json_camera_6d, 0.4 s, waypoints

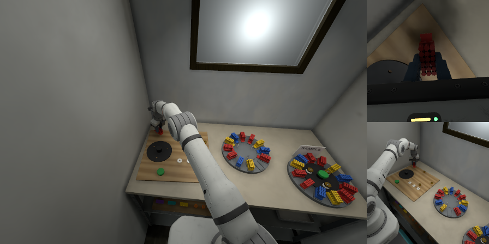R -176 54 1030, -11 67 73, 60 -54 59, 25. Base. Camera 807, 0 -74 -67
{"arm": {"position": [-0.176, 0.054, 1.030], "rotation": [-0.791, -0.504, 0.347, 0.602, -0.539, 0.589], "gripper": 0.025}, "base": [0.000, 0.000, 0.000]}

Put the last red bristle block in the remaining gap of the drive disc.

{"arm": {"position": [-0.048, 0.068, 0.974], "rotation": [-0.737, -0.553, 0.389, 0.665, -0.491, 0.563], "gripper": 0.017}, "base": [0.000, 0.000, 0.000]}
